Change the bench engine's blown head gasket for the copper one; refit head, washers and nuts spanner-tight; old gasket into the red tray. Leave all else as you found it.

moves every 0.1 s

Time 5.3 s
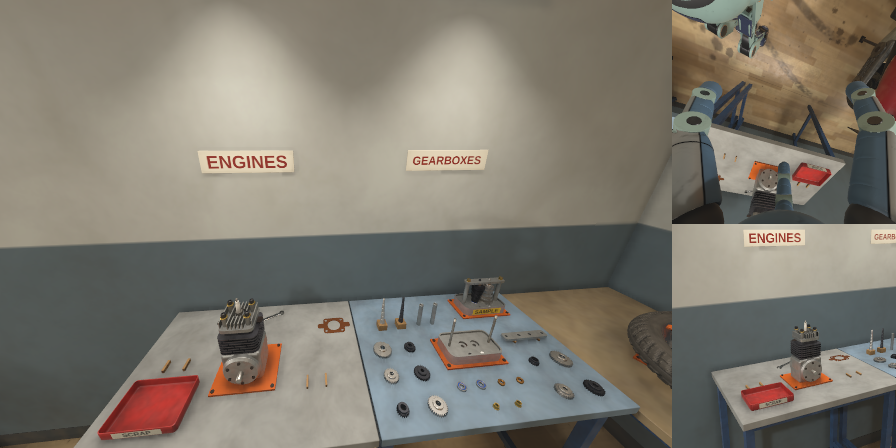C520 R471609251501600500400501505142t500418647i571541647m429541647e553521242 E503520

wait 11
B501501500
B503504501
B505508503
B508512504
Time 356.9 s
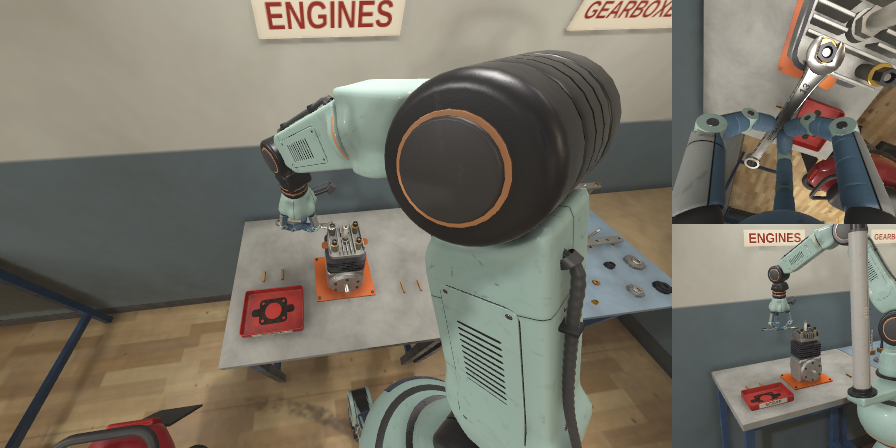C550 R478626352501600508491508401007t500481634i507505633m493505633e527525286 E492550

R501500512500516500500
R502500513499517500500
R503500513499517501500
R504500513500517501500
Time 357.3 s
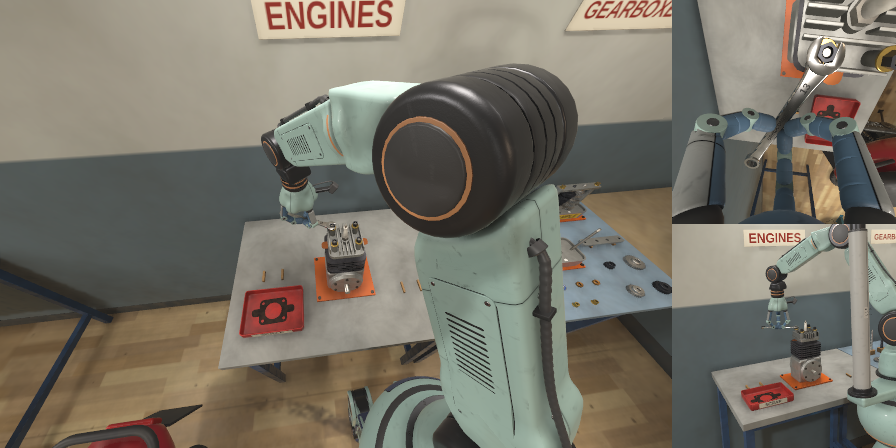C550 R479626357503600507467507406007t500482633i507505633m493505633e525528290 E492550

R505500513500517501500
R506500512499517500500
R507500512499517500500
R508500511500518501500
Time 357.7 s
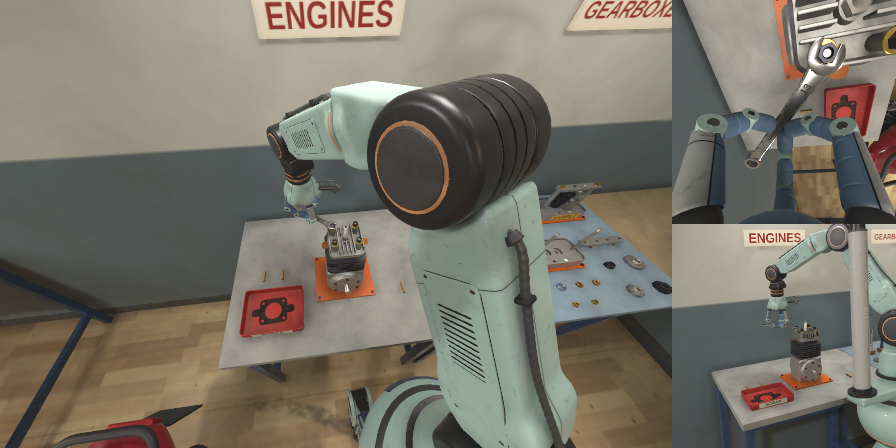C550 R481626361504600505447506416007t500482633i506506633m494505633e525530293 E492550

R508500510500516501500
R506500506500510501500
R503500503
hold
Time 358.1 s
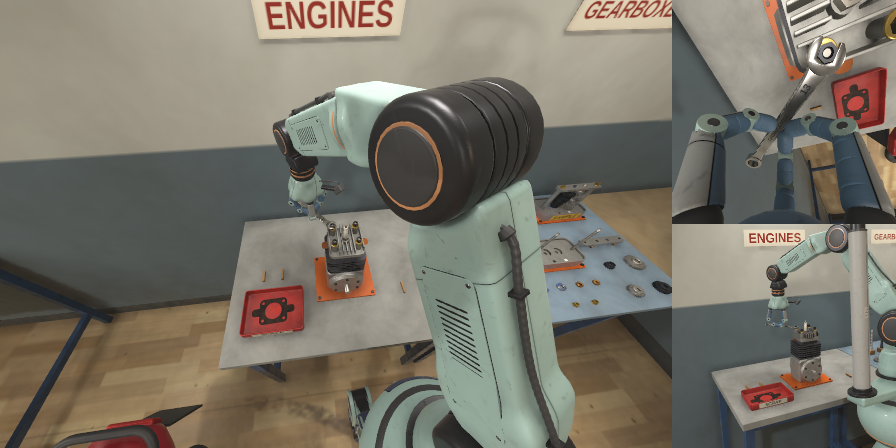C550 R483626364503600504432505427007t500482633i506506633m494505633e525531295 E492550

hold
Rt500494504i497497498m503497498
Rt500491504m503497497
Rt500490504
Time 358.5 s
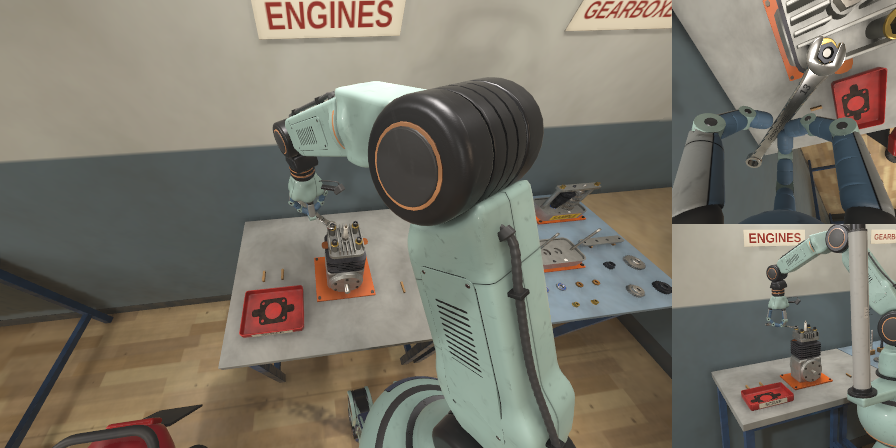C550 R483626365503600505432506427012t500476637i506506633m493506634e525531295 E492550

Rt500497501
Rt500503500
Rt500505499i498497498
hold
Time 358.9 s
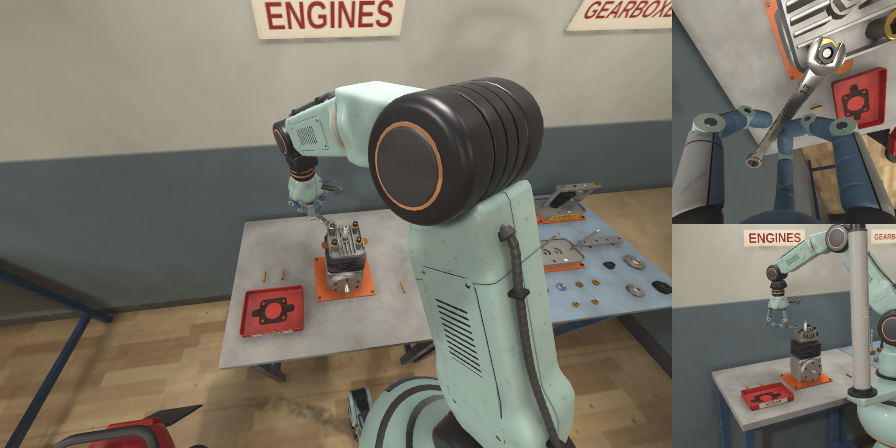C550 R483626364503600505432506427010t500478637i506506633m493506633e525531295 E492550

hold
hold
R506500506500508500500t500499502
R510500510500515500500
R513500511500518500500t500499502
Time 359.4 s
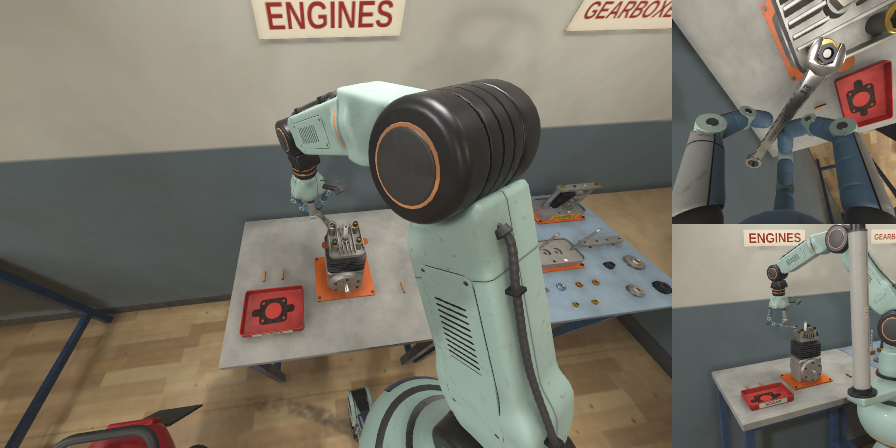C550 R484626366504600504424506436011t500477638i506506633m493506634e526532296 E492550

R514500510500518500500
R515500510500519500500t500500501
R516500509500519500500
R517500507500519500500
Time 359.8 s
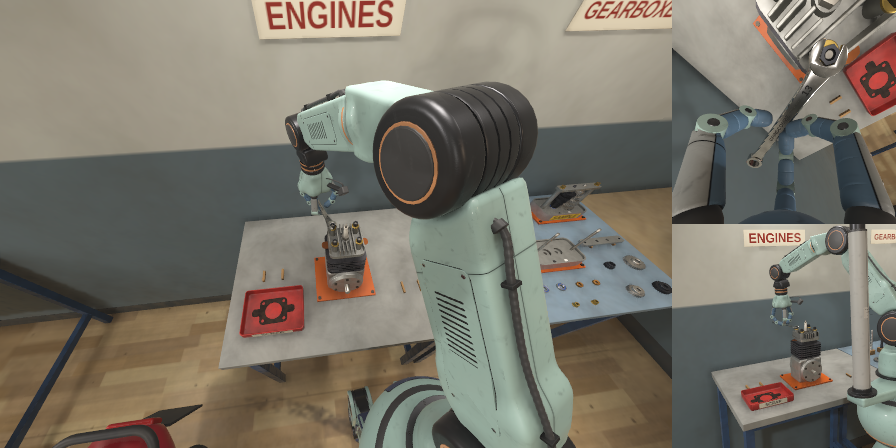C550 R489626370505600503410506456012t500477639i506508633m493507634e527533298 E492550

R518500506500519500500
R519500505500519500500
R520500504500518500500
R520500503500518500500
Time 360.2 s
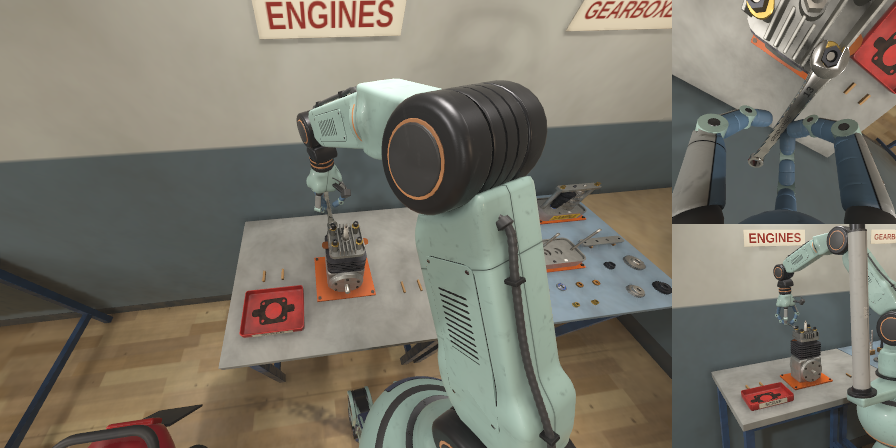C550 R496626372505600502401505486014t500477639i506509634m493509634e530533299 E492550

R520500501500519500500
R521500499500519500500
R520501498499517500500
R515501498499511500500
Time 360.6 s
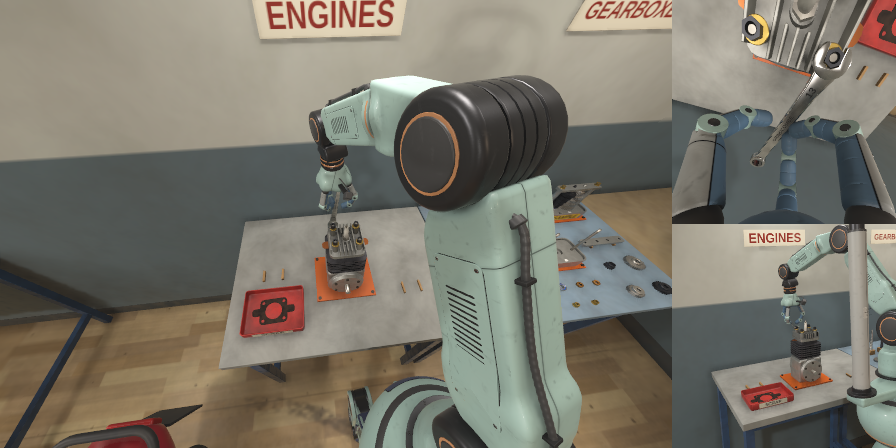C550 R502626372505600500401505514017t500477639i506511634m493511634e532532298 E492550

hold
hold
hold
R511500498500505499500
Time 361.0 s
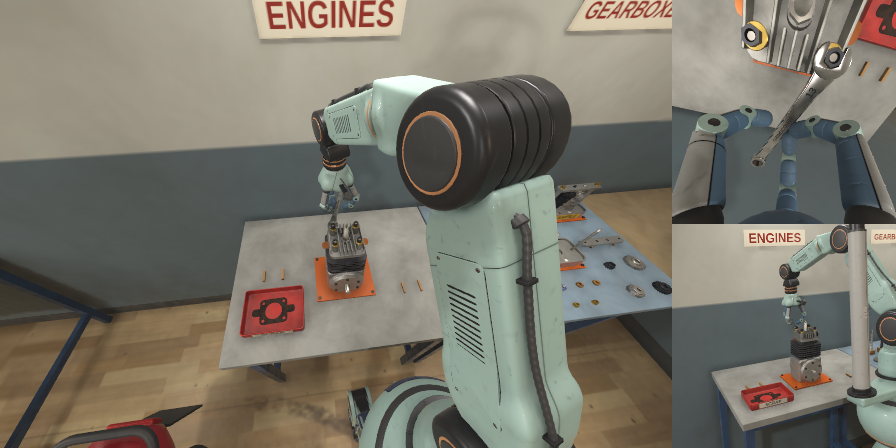C550 R502626372505600500402505517017t500477639i506512634m493511634e533532298 E492550

R515500496500511499500
R517500495500513500500
R517501494500513500500
R517501493499513500500
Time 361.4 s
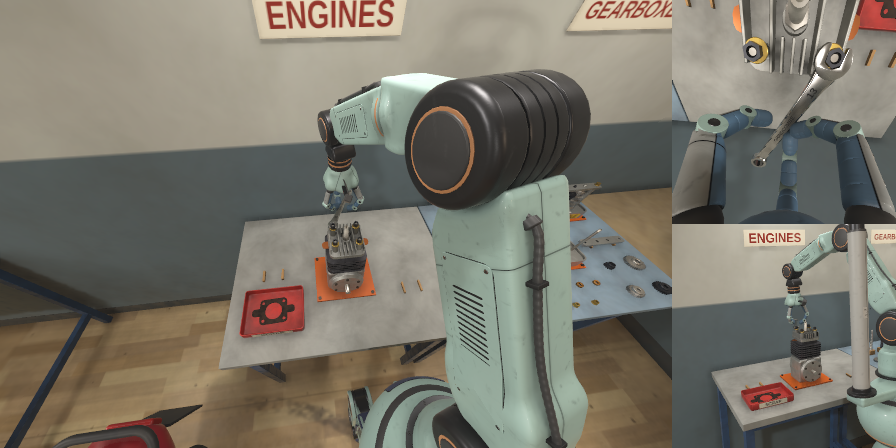C550 R506626371505600499406505535018t500477639i506513634m494513635e535530297 E492550

R516501493499512500500
R514501494
R510500495500502499500
hold
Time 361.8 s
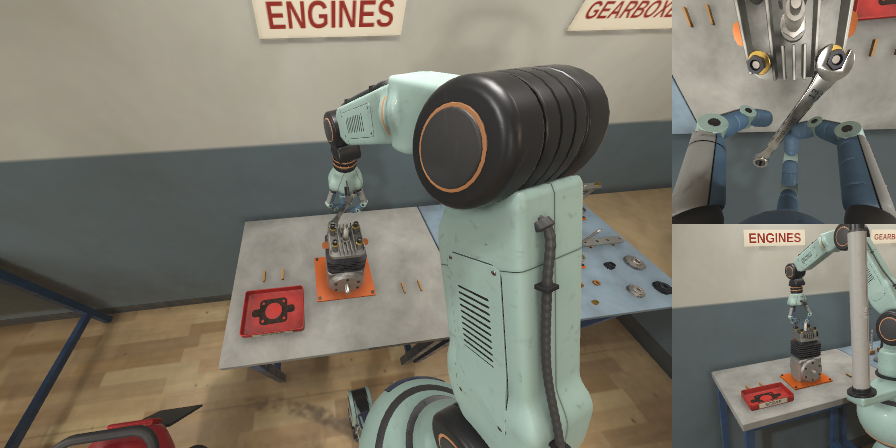C550 R509626370505600499411505545020t500477639i506515635m494514635e536529296 E492550

R507501497
R508501496499501500500
R511501494499506500500
R514501492499511500500
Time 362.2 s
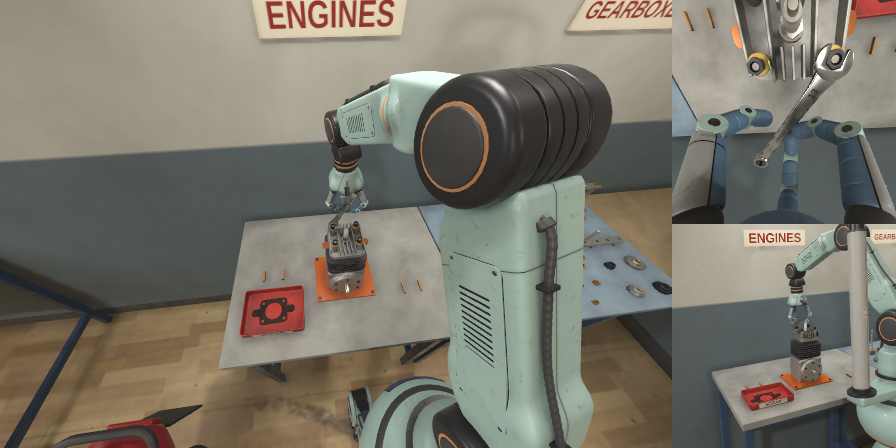C550 R510626369505600498413505549020t500477639i506515635m494514635e536529296 E492550

R515501490499514500500
R515501489500513499500
R512501491500508499500
R509501493499503500500
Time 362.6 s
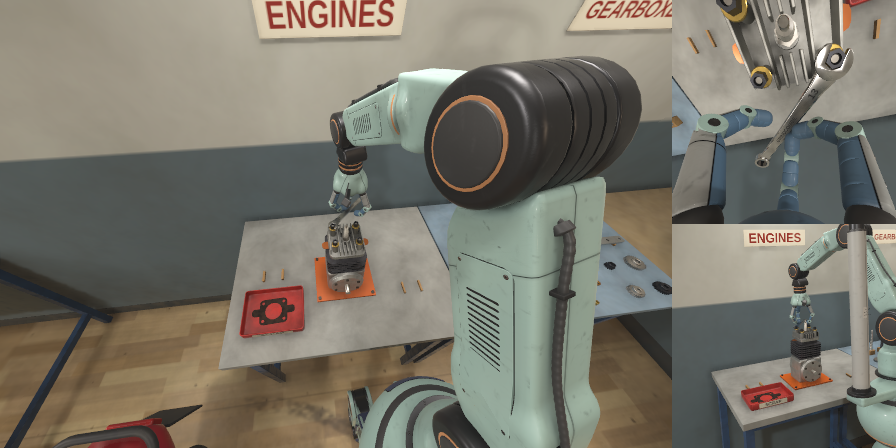C550 R512626367505600498422505563021t500477639i507515635m494515635e538527294 E492550

hold
hold
R505501497499498499500
R502501499499496499500
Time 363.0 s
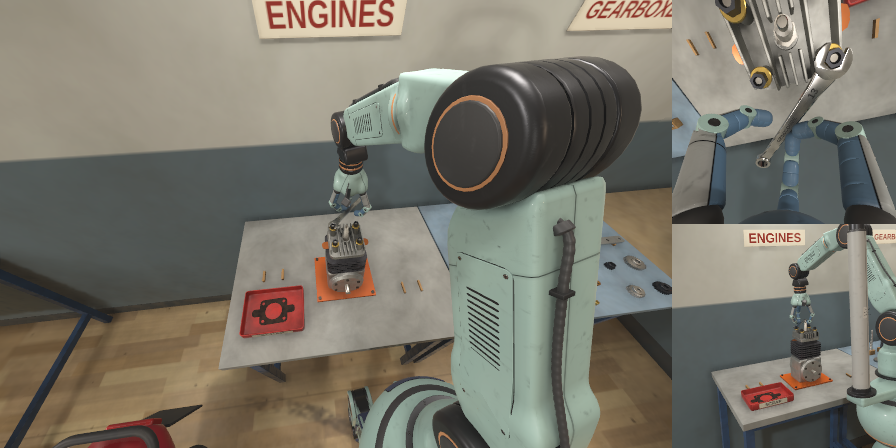C550 R512626367504600497422505563021t500477639i507515635m494515635e538528294 E492550

R500501500
R500501501500498500500
R500500501503499504500
R500499500505499507500
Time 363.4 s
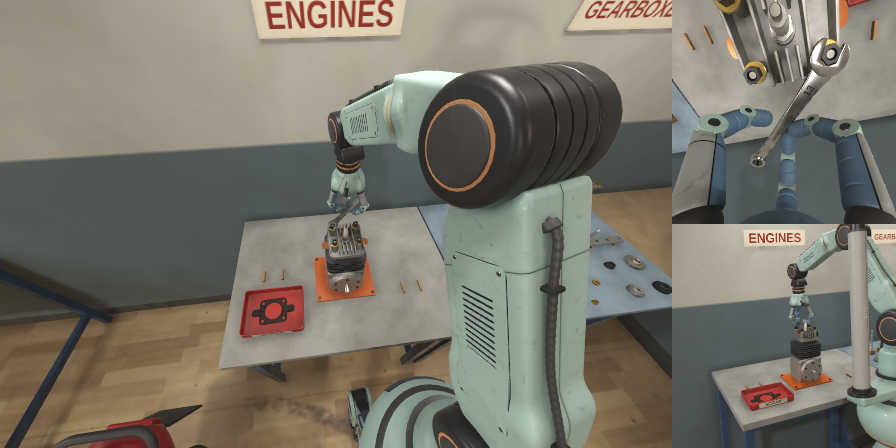C550 R510626369504600498421504561015t500477639i507510634m494509634e537528295 E492550

R501499499504499505500
hold
R502500499
hold
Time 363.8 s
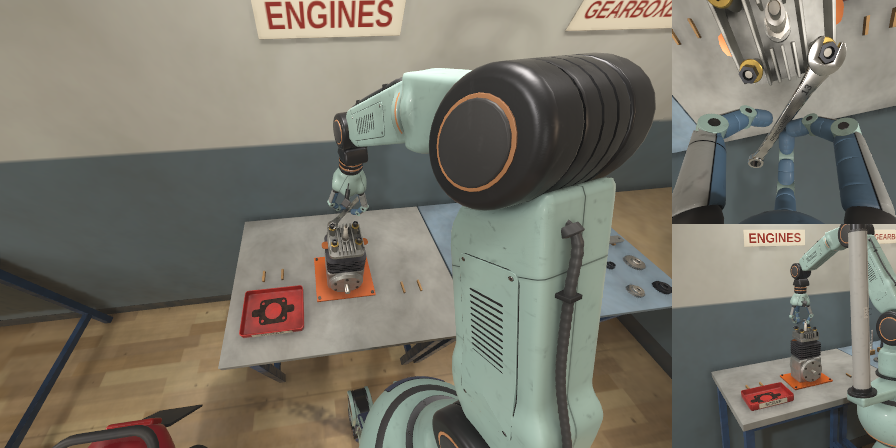C550 R510626369498600503420497560012t500477639i507507634m494507634e538527294 E492550

Rt500514494i496495499m503495499
Rt500515493
Rt500513494
Rt500507494i497494495m503494495
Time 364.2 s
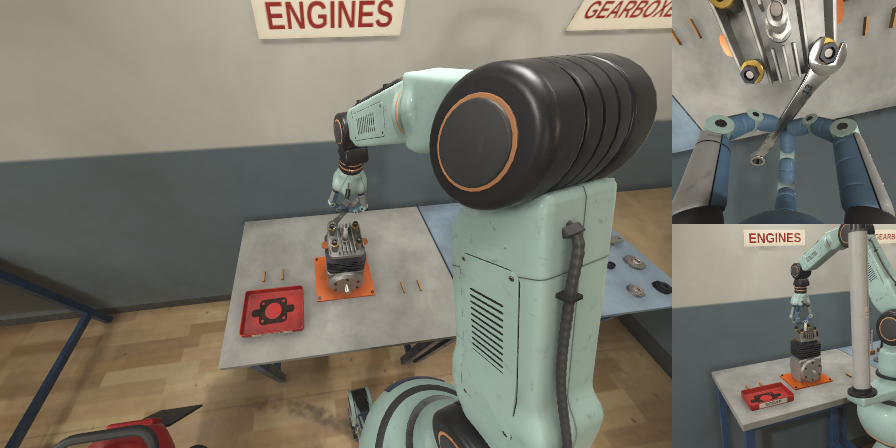C550 R510626369498600503420497560007t500486636i507509636m494509636e538527294 E492550

Rt500506495i494492493m506492493
Rt500507495
Rt500507495i493491493m507491493
R501500500500499500500t500508494i492491492m507491492
R499500501500497500500
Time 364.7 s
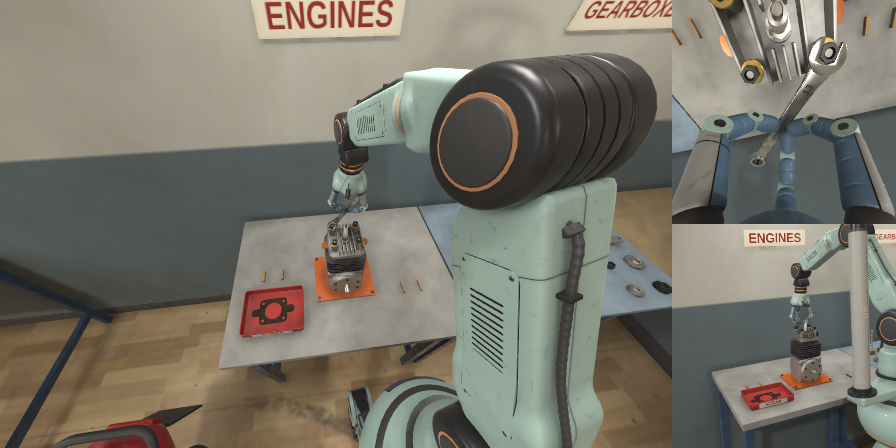C550 R510626369498600502420497560008t500486635i507509635m494508635e538527294 E492550

R497500502500496500500t500507495i494492493m506492493
R498500503500496500500
R499499504500497500500
R501498505
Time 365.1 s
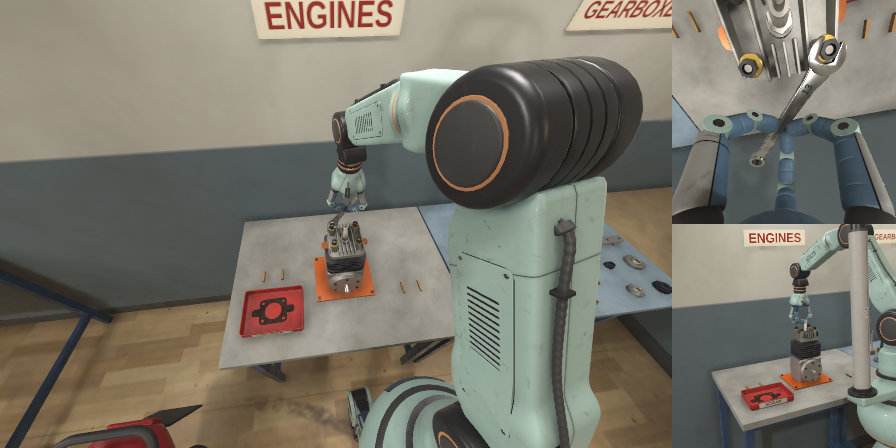C550 R509626371498600502417497556007t500485635i507508635m494508635e537528295 E492550

R502498505
R502497506
R502496506
R502494506
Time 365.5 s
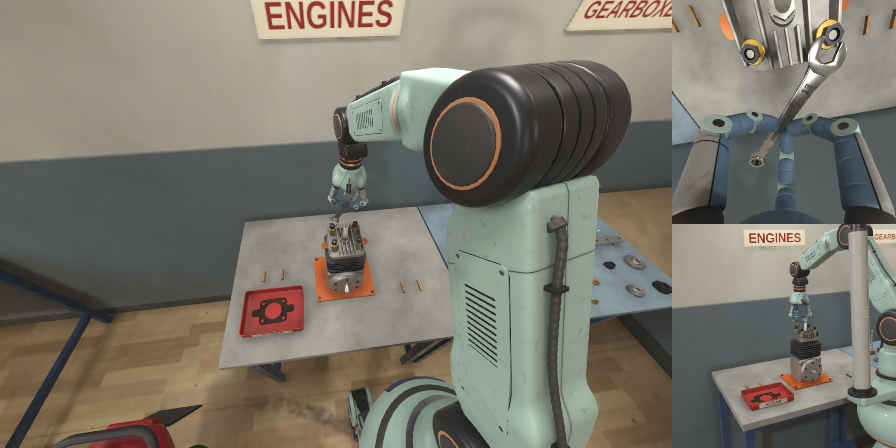C550 R510624373498600502417497556007t500485635i507508634m494508635e537528296 E492550

R502493504
R501491503
R501488503
R502484501
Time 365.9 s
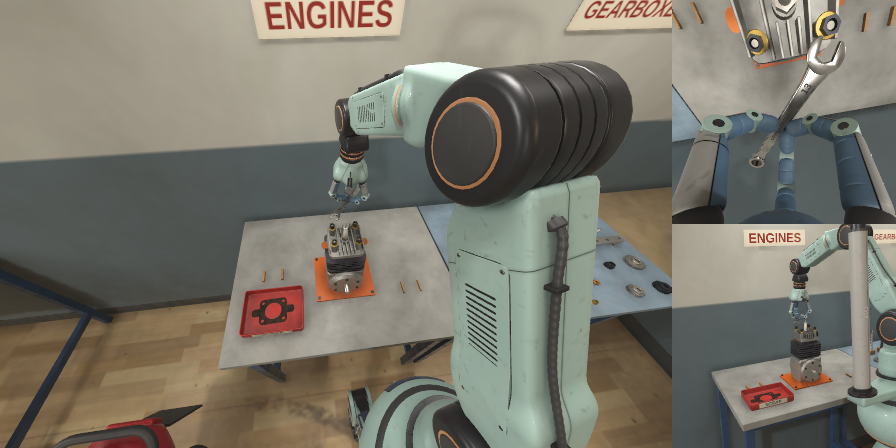C550 R510621375498600502417497556007t500485635i507508634m494508635e538528296 E492550

R504480497
R512480490499499500500
R521482484
R528489479500499499500
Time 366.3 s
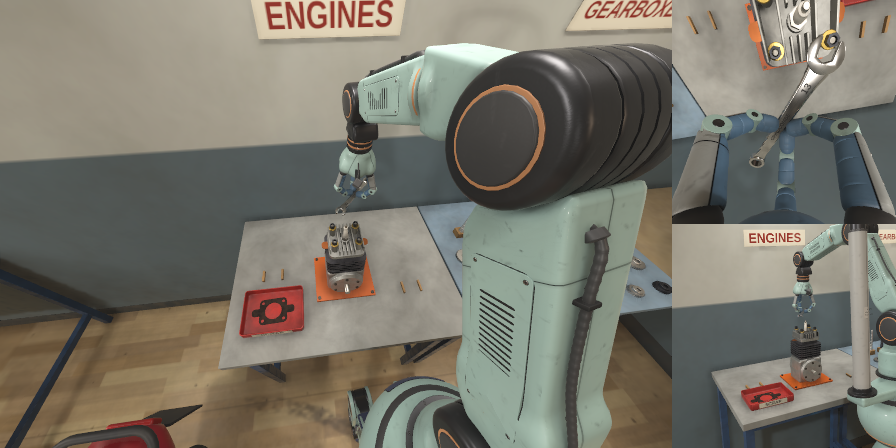C550 R515612371498600502417497555007t500485635i507508634m494508634e541524290 E492550

R530497477500499499500
R526505479499499499500
R520512484499499499500
R512518491499498499500
